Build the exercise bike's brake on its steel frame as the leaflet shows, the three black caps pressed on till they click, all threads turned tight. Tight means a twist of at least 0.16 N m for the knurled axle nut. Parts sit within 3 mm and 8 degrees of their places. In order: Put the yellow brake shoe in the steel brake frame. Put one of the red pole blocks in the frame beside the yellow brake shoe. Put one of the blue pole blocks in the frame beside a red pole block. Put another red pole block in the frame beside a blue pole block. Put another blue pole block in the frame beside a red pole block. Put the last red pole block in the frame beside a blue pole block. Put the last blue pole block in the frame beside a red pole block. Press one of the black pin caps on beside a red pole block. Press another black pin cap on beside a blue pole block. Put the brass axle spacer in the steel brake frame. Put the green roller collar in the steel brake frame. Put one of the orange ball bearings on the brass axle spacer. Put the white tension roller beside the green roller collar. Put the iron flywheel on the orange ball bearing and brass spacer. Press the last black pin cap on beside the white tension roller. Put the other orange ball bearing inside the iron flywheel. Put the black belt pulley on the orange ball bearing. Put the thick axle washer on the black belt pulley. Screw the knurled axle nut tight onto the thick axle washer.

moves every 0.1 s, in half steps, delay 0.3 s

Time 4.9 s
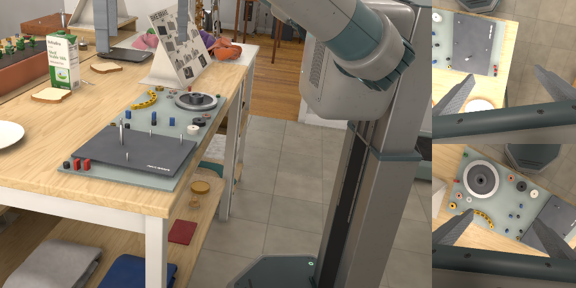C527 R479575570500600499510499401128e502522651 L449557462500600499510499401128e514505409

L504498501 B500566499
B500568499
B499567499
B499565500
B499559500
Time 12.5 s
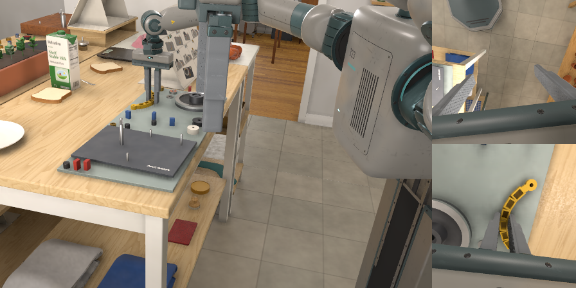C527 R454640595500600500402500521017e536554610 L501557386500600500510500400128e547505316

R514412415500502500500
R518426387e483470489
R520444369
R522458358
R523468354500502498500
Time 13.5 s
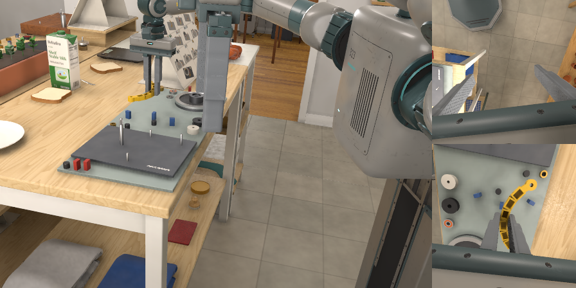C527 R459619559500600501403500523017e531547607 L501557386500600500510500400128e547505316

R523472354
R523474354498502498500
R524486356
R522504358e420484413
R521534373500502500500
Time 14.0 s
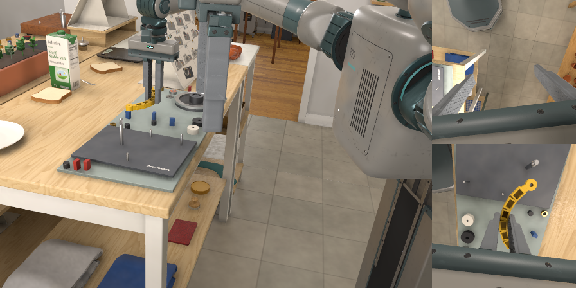C527 R462614533500600500403499524017e518542597 L501557386500600500510500400128e547505316

R517566398
R513584430
R510582461
R506560482
R503534495
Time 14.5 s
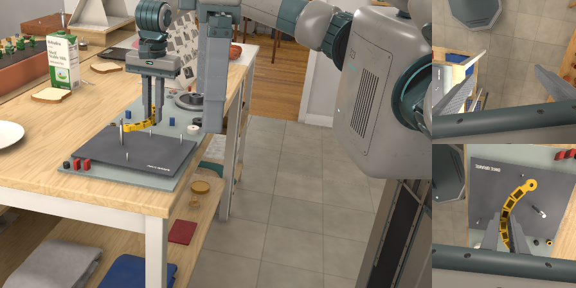C527 R466619505500600501403500525017e503540582 L501557386500600500510500400128e547505316

R502514500
hold
hold
hold
hold
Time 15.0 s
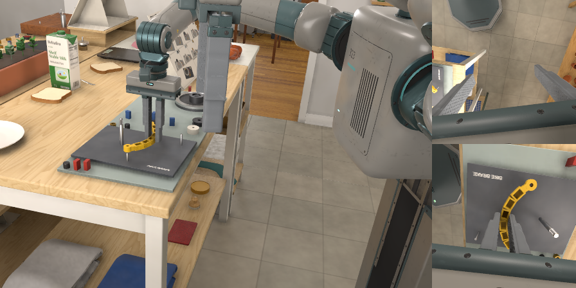C527 R467629501500600500403500525017e500546578 L501557386500600500510500400128e547505316

hold
R503498503
hold
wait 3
R500502500
R500506500500502500500
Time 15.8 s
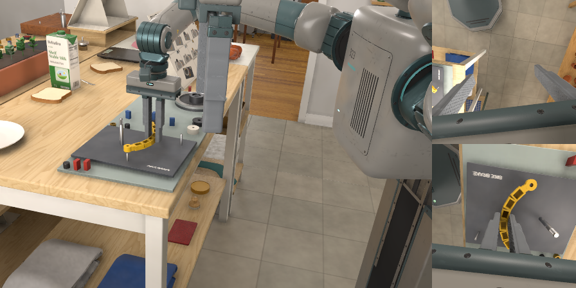C527 R467629502500600500403500525017e500546579 L501557386500600500510500400128e547505316

R500510500
R500508500
R502506500
R502506500
R502506500
R502506502
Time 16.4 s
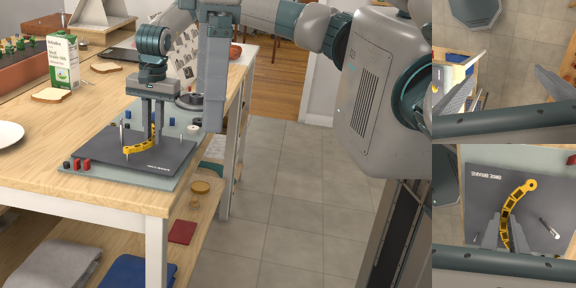C527 R467631501500600500403500526017e500547578 L501557386500600500510500400128e547505316

R502508502
R502510502
R502512502
R502512502
R502512500
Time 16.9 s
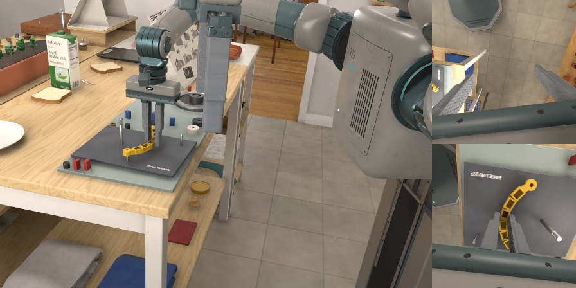C527 R467632501500600500403500526017e500548578 L501557386500600500510500400128e547505316

R502514500
R502514500
R500514500
R500510500
hold
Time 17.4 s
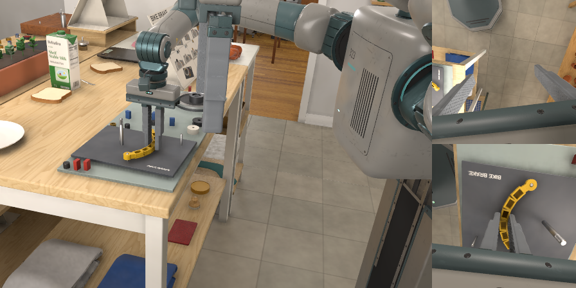C527 R467635501500600500403500526017e499549578 L501557386500600500510500400128e547505316

R502502502
hold
hold
R502500502500500500510
hold
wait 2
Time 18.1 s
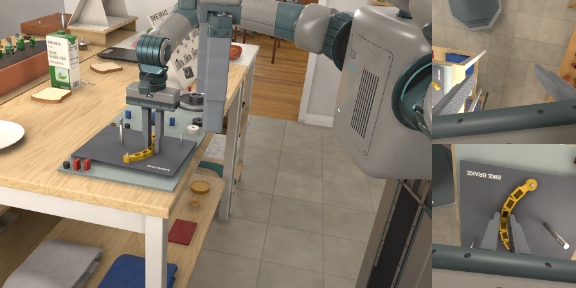C527 R467637501500600500403500526017e499551578 L501557386500600500510500400128e547505316

R502490502
R504468507e505478505
R506446525500498500500
R510440565500496500500
R516446603500494500500
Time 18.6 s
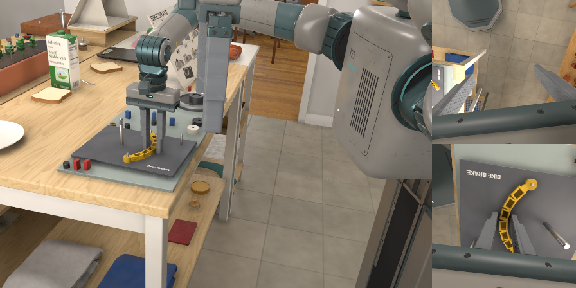C527 R467637502500600500403500526027e499551578 L501557386500600500510500400128e547505316

R521464635500494500500
R524478646500492500500
R525488652500492500500e607504595
R525490652500492500500
R525490650500494500500
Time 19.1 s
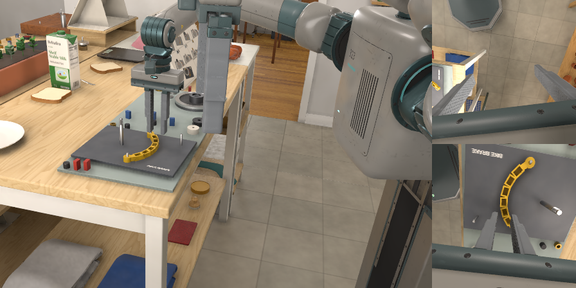C527 R468627515500600500403500523027e509546589 L501557386500600500510500400128e547505316

R525492650502494500500
R525492652502494500500
R525492652502492500500
R525492652502492500500
R525492652502492500500
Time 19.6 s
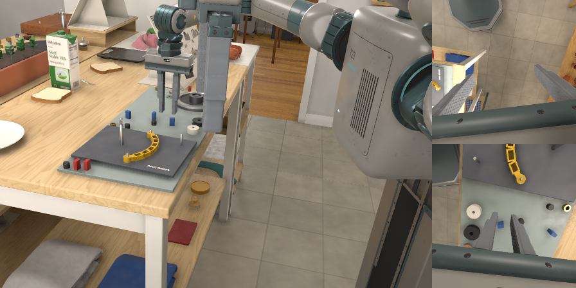C527 R473625545500600499402500518027e531548607 L501557386500600500510500400128e547505316

R525492652502492500500
R525492652502494500500
R523490651502494500500
R525490650502494500500
R523492651502492500500
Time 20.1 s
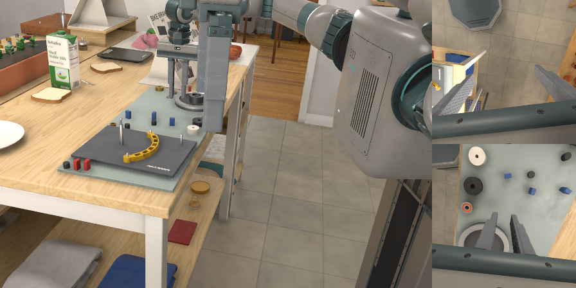C527 R477624575500600499401500513027e552553617 L501557386500600500510500400128e547505316

R525494650502492502500
R524504646502492502500
R523512632502494502500
R518526601502494500500
R512530565
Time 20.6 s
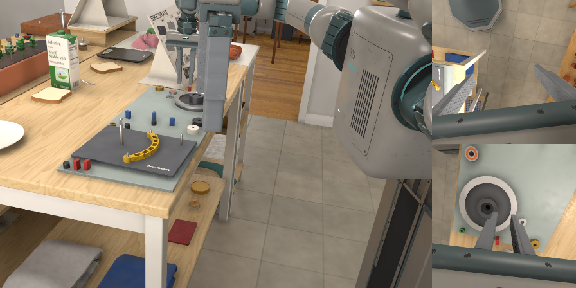C527 R481623605500600499400500508027e565555620 L501557386500600500510500400128e547505316

R507524533502498500500
hold
hold
hold
hold
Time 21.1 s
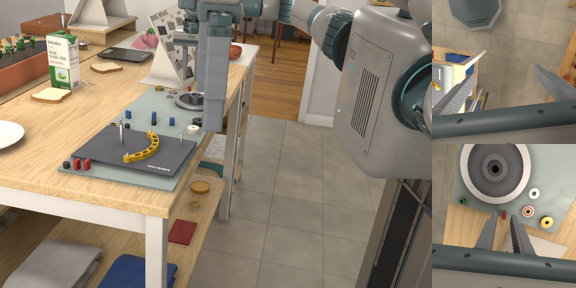C527 R484628625500600499400500504027e569556621 L501557386500600500510500400128e547505316

R502498498
hold
hold
R501496494
hold
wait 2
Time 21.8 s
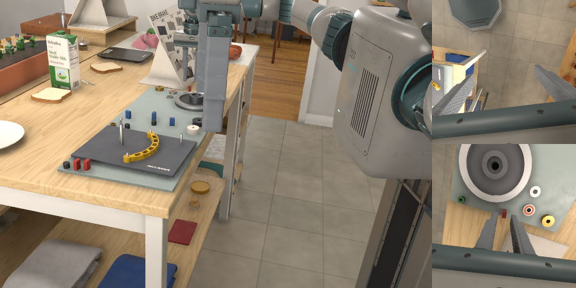C527 R484628625500600500400500504027e569556621 L501557386500600500510500400128e547505316

hold
R502510500500498500495
R502522502500496500500
R502532502500494500500
R502534502
R502534500500496502500
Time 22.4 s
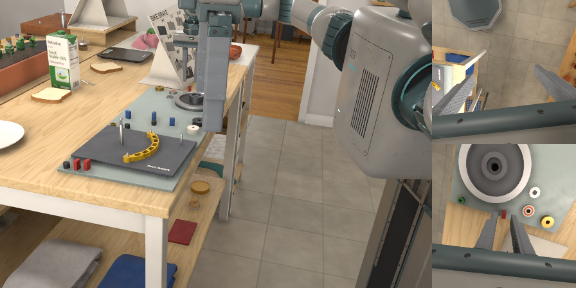C527 R484629625500600500400500504022e569556621 L501557386500600500510500400128e547505316

R504530499
R503520497
hold
R502502498
hold
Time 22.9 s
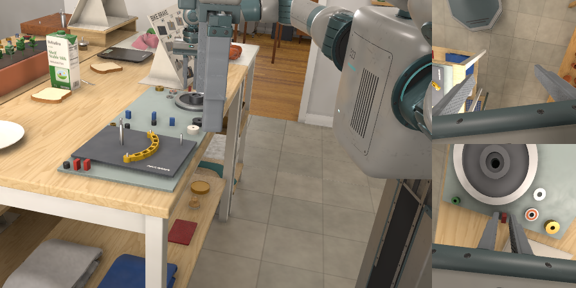C527 R484636625500600500400500501022e569557621 L501557386500600500510500400128e547505316

hold
hold
R502498500500500500477
hold
hold
hold
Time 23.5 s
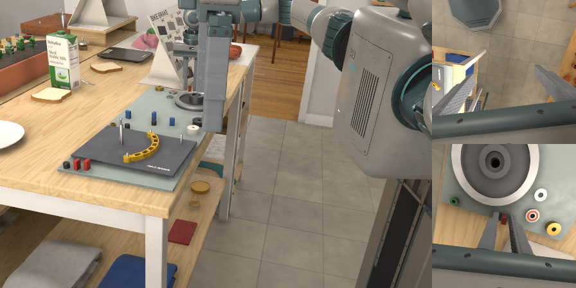C527 R484637625500600500400500501022e569557621 L501557386500600500510500400128e547505316

R501484496500502500500
R499462488500504500500
R494446464502508500500
R490442428502516498500
R483452395502520498500
R478468372501524496500
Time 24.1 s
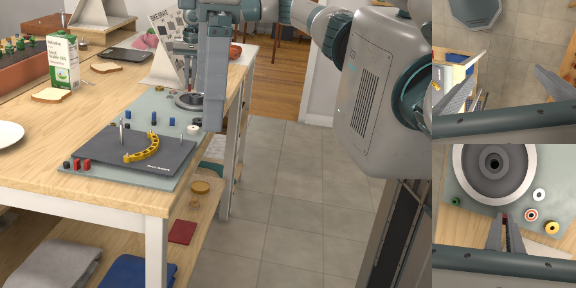C527 R484636625500600500400500502009e569557621 L501557386500600500510500400128e547505316

R476480362501526496500
R475488358501526496500
R475490358500526498500
R477492358500526498500e424488478 Le500500500
R477492358500526498500
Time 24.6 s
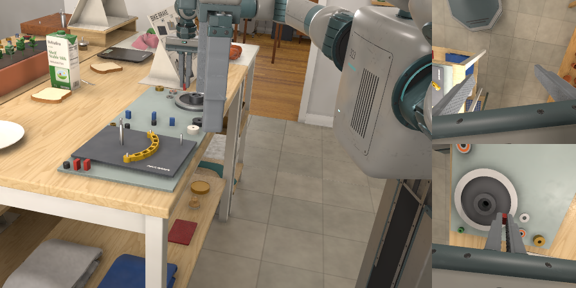C527 R480627603502600501401502517009e563556620 L501557386500600500510500400128e547505316

R477492358500526498500
R477492356500526498500
R477492356499526496500
R477492356499526496500
R475492358499526496500e398486445
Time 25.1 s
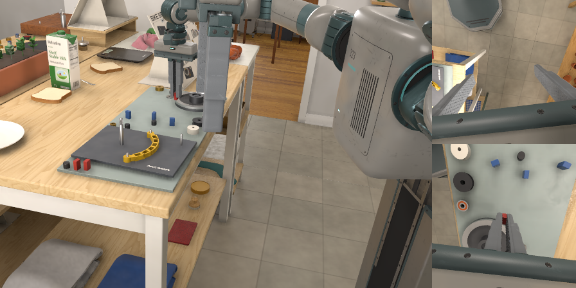C527 R475626575504600501406503534009e549554616 L501557386500600500510500400128e547505316

R475492358500526498500e396484437
R475492358500526498500e397482430
R477492356500526498500
R477492356500526498500
R477492358500526498500
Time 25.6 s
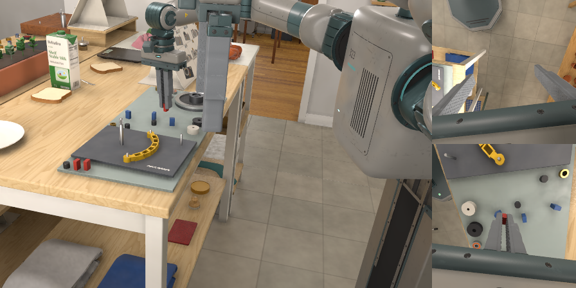C527 R469625547506600501414505550009e529552606 L501557386500600500510500400128e547505316

R477494358499526496500
R477494358497526497500
R475494358498526498500e414494398
R476500360498526498500e420498395
R477508366500524498500e426500393
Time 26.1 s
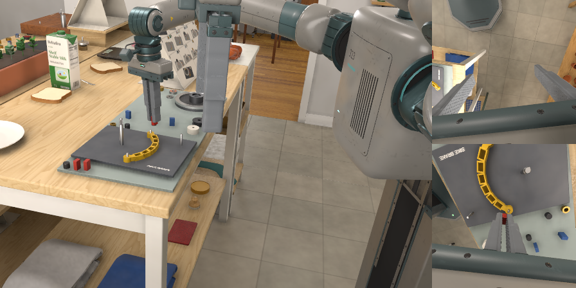C527 R464624519509600500424507565009e510550590 L501557386500600500510500400128e547505316

R482520387500522498500e442512410
R488530419498516500500e459518433
R494530452498510500500
R497520478
hold
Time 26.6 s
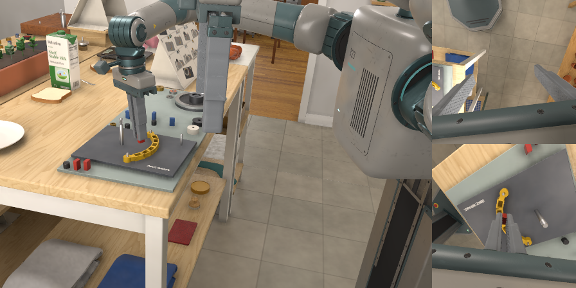C527 R459626493511599498436508577009e494549570 L501557386500600500510500400128e547505316

R502502498
hold
hold
R502500500
R504506501
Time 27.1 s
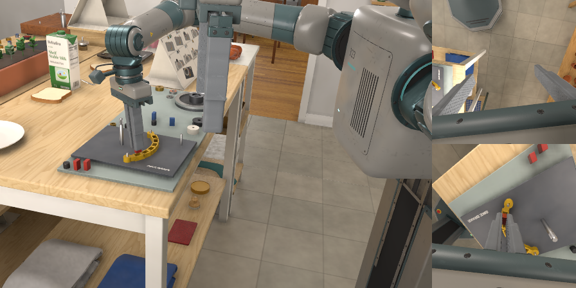C527 R459629489510599497439509579009e491552566 L501557386500600500510500400128e547504316

R502510502
R500510502
R494506501
R492504502
R490504502
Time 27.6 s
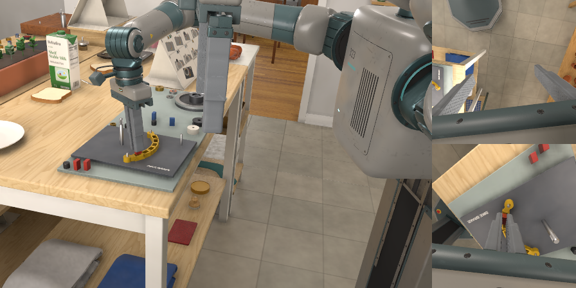C527 R459630489510599497439509579009e491552566 L501557386500600500510500400128e547505316

R494506501501500504500
R496506499502500508500
R500508500503500514500
R502508500503500516500
R504508499504502518500
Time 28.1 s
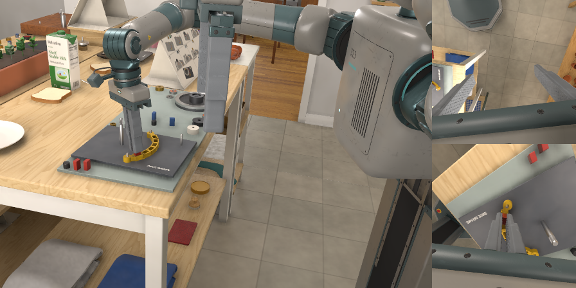C527 R458631489511599497439509579009e491553565 L501557386500600500510500400128e547504316

R504506499503500516500
hold
hold
hold
hold
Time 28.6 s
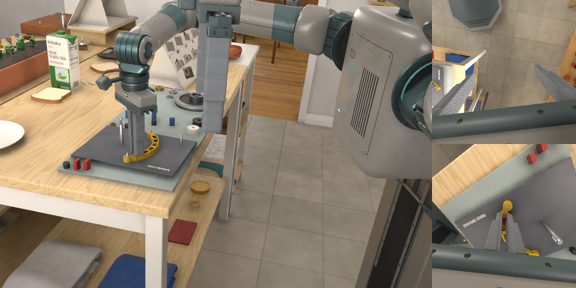C527 R458633489502600500439501579009e492553566 L501557386500600500510500400128e547505316

hold
hold
R502498502
R503500503
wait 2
R505500503500500500513
hold
R502498502
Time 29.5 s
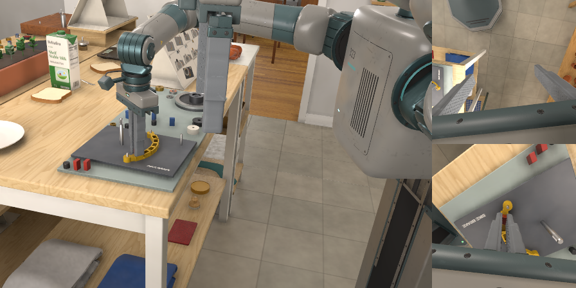C527 R458633489500600500438500579009e492553567 L501557386500600500510500400128e547504316

hold
R502494502
R503474503500498500500
R503450514500494500500
R502440547500484500500
R504444585500474500500e543470566
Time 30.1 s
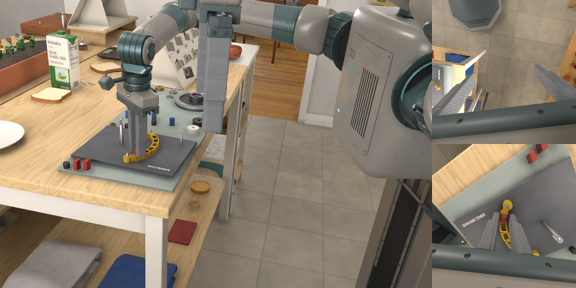C527 R459633489500600500438500579022e492553567 L501557386500600500510500400128e547505316

R504460620500468500500
R505474636500464500500
R505486644500462500500
R505492646500462500500
R505494646502462500500
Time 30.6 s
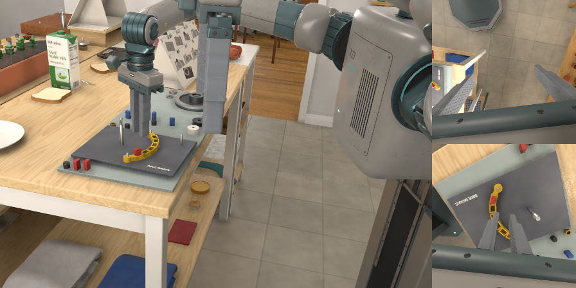C527 R459623502500600500428500570022e498548575 L501557386500600500510500400128e547505316

R505496644502464500500e578506575
R505498644502462500500e576504567
R505500644500462500500
R506508640500464500500
R503516628500466500500
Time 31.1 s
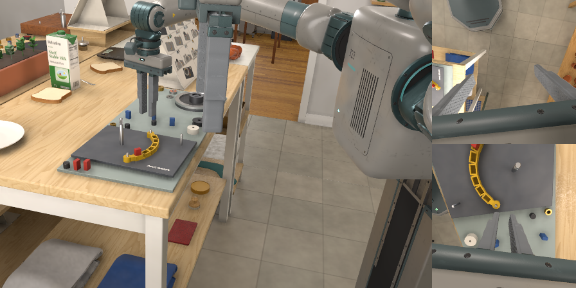C527 R459622531500600500413500549022e514549594 L501557386500600500510500400128e547505316

R503526600502474500500
R502532567502480500500
R503526534 L502500498
hold
hold
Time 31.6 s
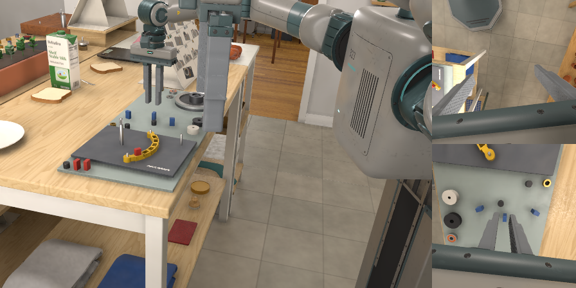C527 R460625556500600499404500528022e528551606 L501557386500600500510500400128e547505316

hold
hold
R502498500
hold
R502498498
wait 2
R501508496500498500500
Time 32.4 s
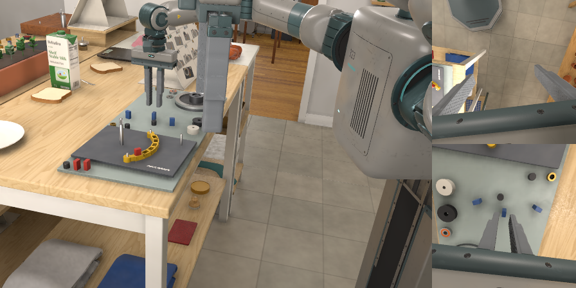C527 R460628559500600500403500524022e530553607 L501557386500600500510500400128e547505316

R501520496
R501532496500496500500
R502536498500496502500
R502536500
R504532499
R504522499
hold
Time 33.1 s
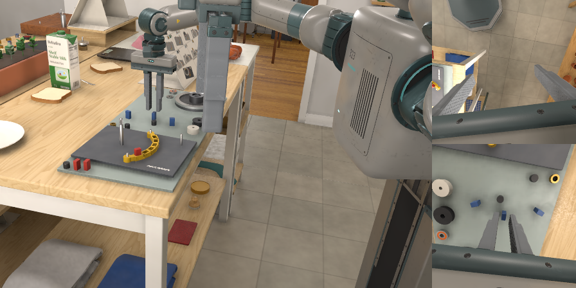C527 R460632559500600500403500523022e529554606 L501557386500600500510500400128e547505316

hold
hold
hold
R502498500500500500478
hold
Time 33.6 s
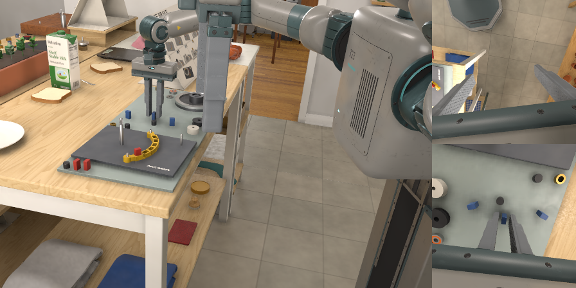C527 R460637559500600500402500522022e530556606 L501557386500600500510500400128e547505316

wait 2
R502494498
R503474493502502500500e492484493
R504452481502506498500
R505438450502512498500
R506440415501518496500
